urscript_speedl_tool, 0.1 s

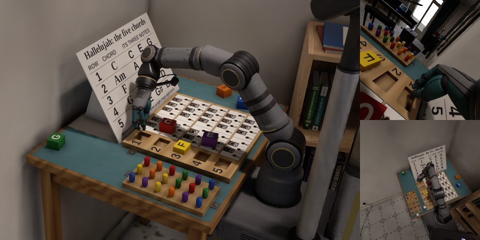R -53 858 1350, 7 98 -18, -43 -14 -89, 2, tips 13 30 105, 20 41 105, 5 48 105. Base. Camera 918, 4 52 85, 100 -7 0

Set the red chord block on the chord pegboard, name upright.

speedl(in_tool([0.000, 0.000, 0.000, 0.00, 0.00, 0.00]), a=5)
rq_move(255)
set_thumb([0.000, 0.014, 0.000])
set_index([0.000, 0.000, 0.000])
set_middle([0.000, -0.015, 0.001])
set_base([0.000, 0.000, 0.00])
